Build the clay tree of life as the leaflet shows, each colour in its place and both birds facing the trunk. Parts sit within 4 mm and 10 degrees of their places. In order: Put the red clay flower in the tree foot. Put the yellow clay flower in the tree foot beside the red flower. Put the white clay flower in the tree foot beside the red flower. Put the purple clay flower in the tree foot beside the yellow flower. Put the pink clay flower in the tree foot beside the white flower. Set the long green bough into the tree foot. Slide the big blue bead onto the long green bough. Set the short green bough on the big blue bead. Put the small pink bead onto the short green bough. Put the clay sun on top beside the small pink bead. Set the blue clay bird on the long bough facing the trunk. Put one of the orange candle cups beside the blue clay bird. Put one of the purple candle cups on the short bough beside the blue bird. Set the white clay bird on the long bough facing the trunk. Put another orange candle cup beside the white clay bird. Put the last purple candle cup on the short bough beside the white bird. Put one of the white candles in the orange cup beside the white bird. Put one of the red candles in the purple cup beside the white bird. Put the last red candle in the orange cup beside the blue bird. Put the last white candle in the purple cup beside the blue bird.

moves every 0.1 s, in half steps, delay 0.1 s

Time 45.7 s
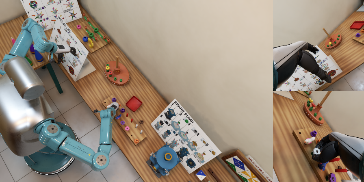C564 R492871390500600500547500588023t516528624i521567625m504566625e477818296 L415805452500600500421500439096t515512623i521394624m504394625e359785493

R499452504
R500432523
R499426547
R501444577
R501472600e529504606
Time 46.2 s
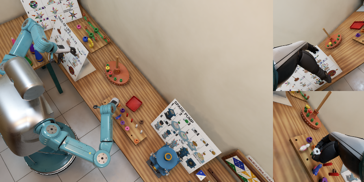C564 R492857397500600500547500588023t516528624i521567625m504566625e482816306 L415805452500600500421500439096t515512623i521394624m504394625e359785493

R501486610e523504614
R500490611
R500490611
R501490612
R503492611
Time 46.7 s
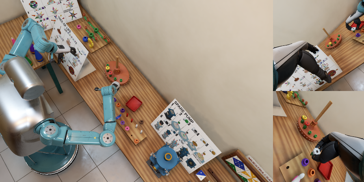C564 R492853427499600500547501588023t516528624i521567625m504566625e484817336 L415805452500600500421500439096t515512623i521394624m504394625e359785493

R501492610501498498500
R502494608
R503498601
R502514570501500498500
R500528536
